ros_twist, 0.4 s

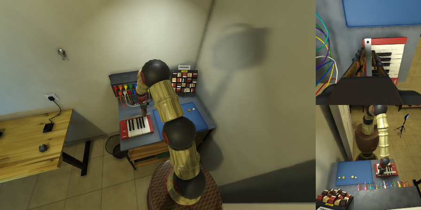R 626 -96 101, 0 -1 -100, -95 32 0, 21. Base. Camera 44 149 960, 54 -36 -77, -55 -84 0

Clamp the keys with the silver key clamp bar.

twist: {linear: {x: 0.002, y: 0.018, z: -0.031}, angular: {x: 0.00, y: 0.00, z: 0.00}}
gripper: {position: 0.015}
cmd_vel: {linear: {x: 0.000, y: 0.000}, angular: {z: 0.000}}
